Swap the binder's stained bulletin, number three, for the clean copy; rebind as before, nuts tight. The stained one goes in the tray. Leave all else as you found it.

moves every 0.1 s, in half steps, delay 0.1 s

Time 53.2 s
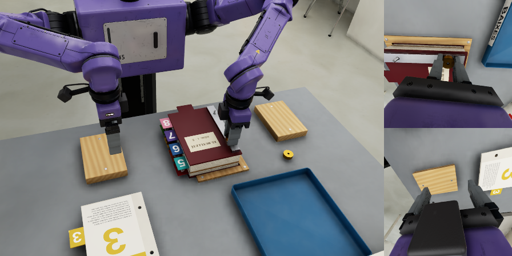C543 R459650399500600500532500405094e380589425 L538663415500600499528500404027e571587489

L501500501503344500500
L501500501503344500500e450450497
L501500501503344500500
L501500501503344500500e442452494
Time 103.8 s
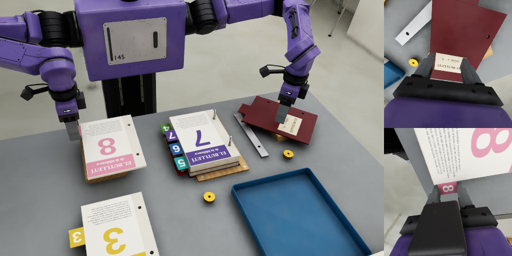C543 R426666418501600500533500405043e346606442 L583665446500600500544500590064e589607530

R484544496
hold
R497514500500498500515
hold
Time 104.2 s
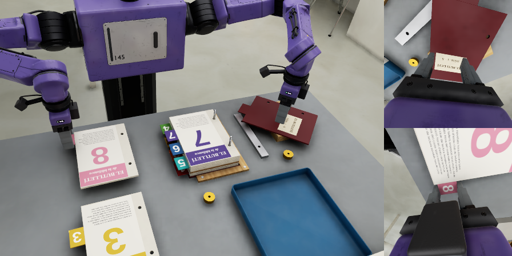C543 R422674417500600500533500405043e343611444 L583665446500600500544500590064e589607530

R500502500
hold
hold
hold
R503480500
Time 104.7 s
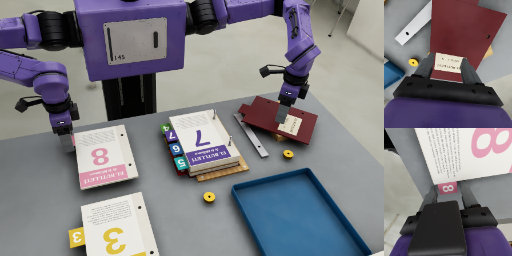C543 R422674417500600500533500406058e343612444 L583665446500600500544500590064e589607530

R507462501
R528452502
R552456506
R584464508
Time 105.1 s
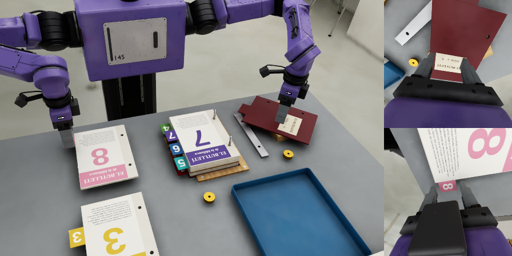C543 R424669417500600500533500406058e344609443 L583665446500600500544500590064e589607530

R609470511500502500500e598418436
R626474513e618420433
R636478514e628428437
R638480516e635438446
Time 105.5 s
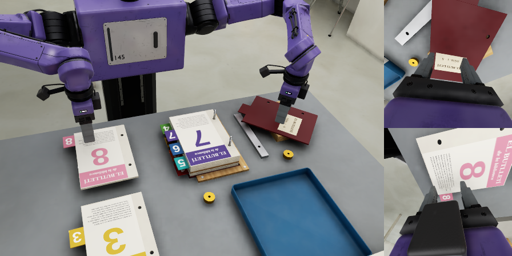C543 R440664418499600500533500405058e357597434 L583665446500600500544500590064e589607530

R640480516e638448455
R640478516e637456465
R640478516e637466473
R640478516e637474482
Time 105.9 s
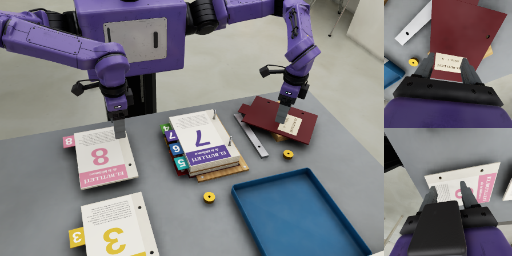C543 R462661420499600500532500405058e378588426 L583665446500600500544500590064e589607530

R639480517e634482490
R632480516e627488498
R622484515e616494503
R603498511e599504504
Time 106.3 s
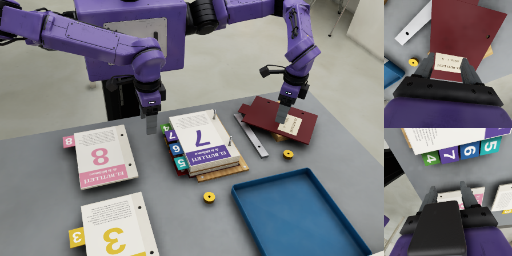C543 R482658422499600500533501405058e399584424 L583665446500600500544500590064e589607530

R581514508e579512501
R554528505e552518498
R528532502e531518494
R511526500
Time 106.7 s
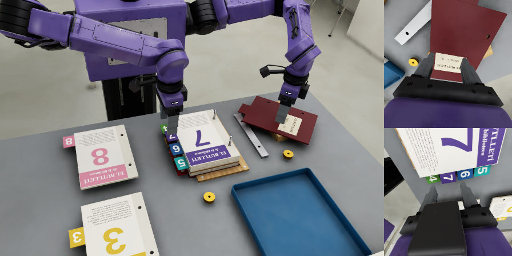C543 R495660423500600500533501405058e413585424 L583665446500600500544500590064e589607530

hold
hold
hold
hold
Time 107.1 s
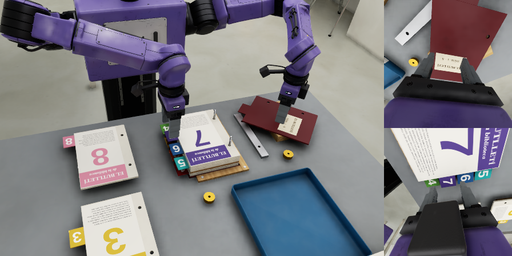C543 R496662423500600500533500405058e414586423 L583665446500600500544500590064e589607530

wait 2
R501512501
R501526501
R501536501
R501538501
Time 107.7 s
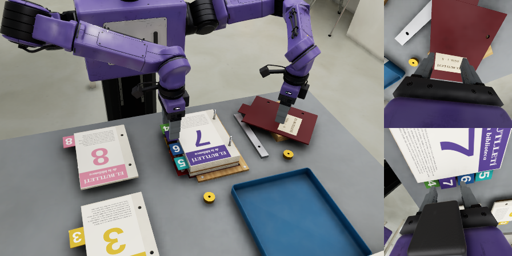C543 R496664423500600500533500405058e415587423 L583665446500600500544500590064e589607530

R500534500
R500526500
R500518500
hold
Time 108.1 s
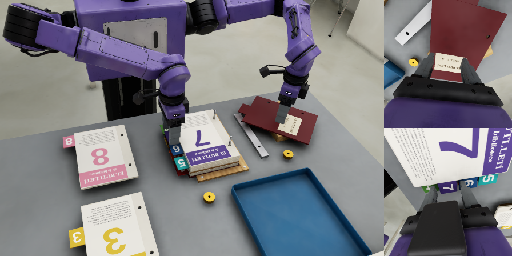C543 R496670423500600500533500405058e416589422 L583665446500600500544500590064e589607530

hold
hold
R499500501500500500460
R499500501500500500460
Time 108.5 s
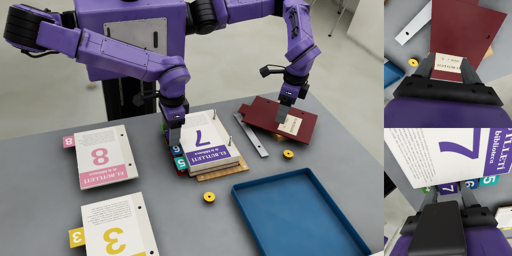C543 R496670423500600500533500405058e416589422 L583665446500600500544500590064e589607530

R500498500500500500460
R500498500500500500490
R500496500500500500490
R500482500500500500490
R500466500
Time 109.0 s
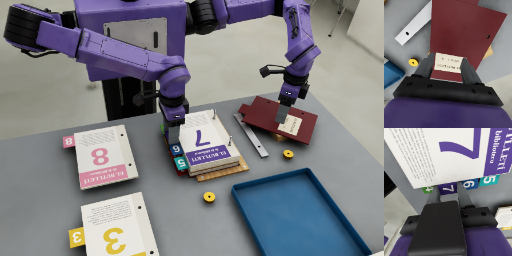C543 R496670423500600500533500405043e416589422 L583665446500600500544500590064e589607530

R500448500e489482509
R500438500e487480510
R500440500e489480509
R500452500e492484509
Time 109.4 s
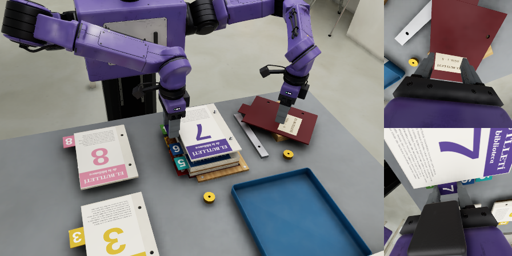C543 R496663423500600500533500405043e415587423 L583665446500600500544500590064e589607530

R500468500
hold
hold
hold
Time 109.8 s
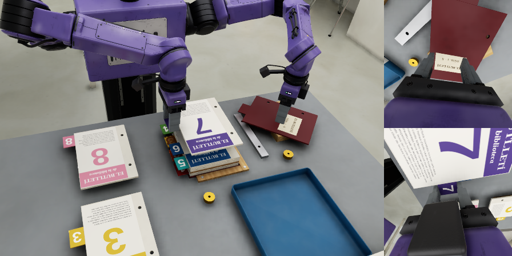C543 R496658423500600500533500405043e414585424 L583665446500600500544500590064e589607530

hold
R482498496
R460500489
R426502479
R398506471e398504488
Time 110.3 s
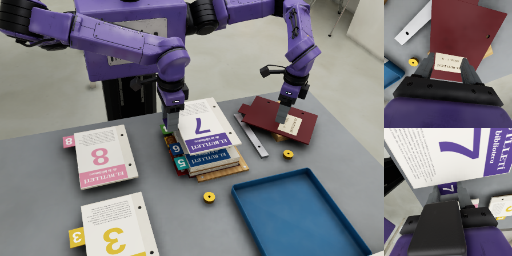C543 R494658423500600500533500405043e412584424 L583665446500600500544500590064e589607530

R375508466e375510491
R362512464e366518498
R358512463e360524507
R358512463500500500500e359530517
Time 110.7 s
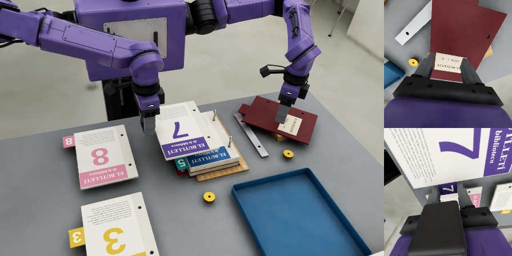C543 R477659418500600500533500405043e395585423 L583665446500600500544500590064e589607530

R356512462e360536527
R356514462e363544535
R356512462e366552544
R358514463e374560551
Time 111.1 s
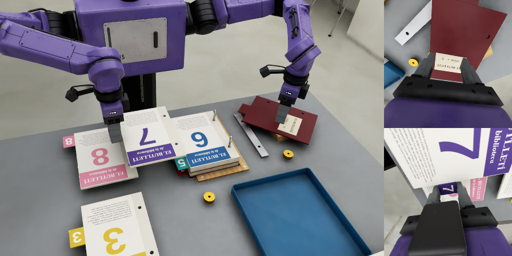C543 R455661412501600500533500405043e373590427 L583665446500600500544500590064e589607530

R369516466e388562553
R383522471e406562551
R413536478e434556537
R440550484
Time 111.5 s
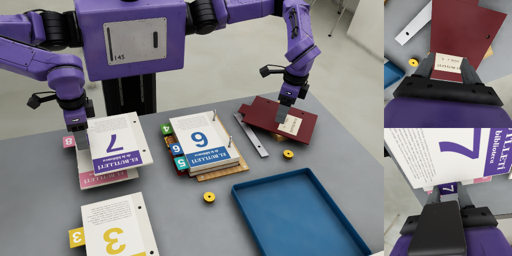C543 R434664407501600500532500405043e355600435 L583665446500600500544500590064e589607530

R467552491
R484544496
hold
R497514500500500500515
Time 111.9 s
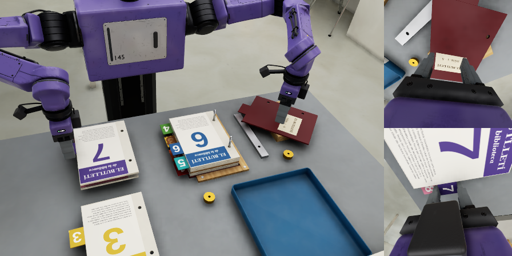C543 R427671405500600500532500405043e350605437 L583665446500600500544500590064e589607530

hold
hold
hold
hold
